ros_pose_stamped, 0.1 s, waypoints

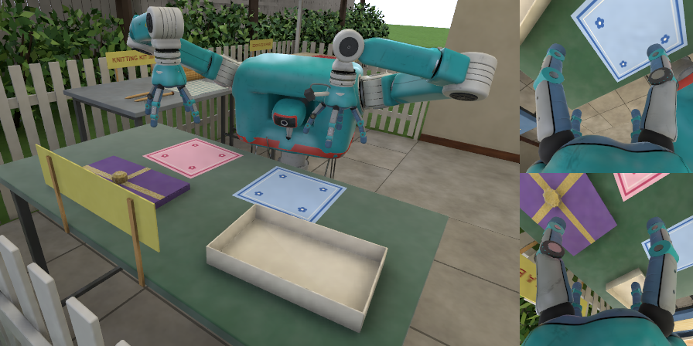R 508 -198 1026, -1 0 -100, 0 100 0, 126, tips 0 -73 123, 72 0 123, 0 72 123, -72 0 123. L 374 195 1000, -1 0 -100, 0 -100 0, 126, tips 0 73 123, 73 0 123, 0 -73 123, -73 0 123. Base. Camera 1206 307 1284, -84 -31 -44, -37 93 5
right_pose: {position: {x: 0.5077, y: -0.1984, z: 1.0260}, orientation: {x: 0.000, y: -1.000, z: 0.000, w: 0.003}}
right_gripper: {position: 0.1261}
right_thumb: {thumb_x: 0.0000, thumb_y: -0.0726, thumb_z: 0.1232}
right_index: {index_x: 0.0724, index_y: 0.0000, index_z: 0.1233}
right_middle: {middle_x: 0.0000, middle_y: 0.0724, middle_z: 0.1233}
right_ring: {ring_x: -0.0724, ring_y: 0.0000, ring_z: 0.1233}
left_pose: {position: {x: 0.3736, y: 0.1950, z: 1.0000}, orientation: {x: 1.000, y: -0.001, z: -0.003, w: 0.000}}
left_gripper: {position: 0.1261}
left_thumb: {thumb_x: 0.0000, thumb_y: 0.0727, thumb_z: 0.1231}
left_index: {index_x: 0.0728, index_y: 0.0000, index_z: 0.1231}
left_middle: {middle_x: 0.0000, middle_y: -0.0728, middle_z: 0.1231}
left_ring: {ring_x: -0.0728, ring_y: 0.0000, ring_z: 0.1231}
base: {forward: 0.0000, left: 0.0000, turn_left: 0.000}

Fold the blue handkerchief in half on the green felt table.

right_pose: {position: {x: 0.5050, y: -0.1981, z: 1.0274}, orientation: {x: 0.000, y: -1.000, z: 0.000, w: 0.000}}
left_pose: {position: {x: 0.3699, y: 0.1935, z: 1.0020}, orientation: {x: 1.000, y: 0.000, z: 0.000, w: 0.000}}
base: {forward: 0.0034, left: 0.0061, turn_left: -0.120}
